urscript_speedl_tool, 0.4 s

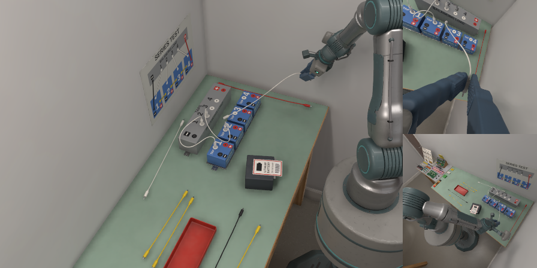R 336 1150 1309, -36 86 36, 42 -20 89, 7. Camera 1447, -5 75 66, 100 7 0

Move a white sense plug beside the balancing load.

speedl(in_tool([0.164, -0.034, 0.034, 0.33, 0.99, 0.15]), a=5)
rq_move(240)
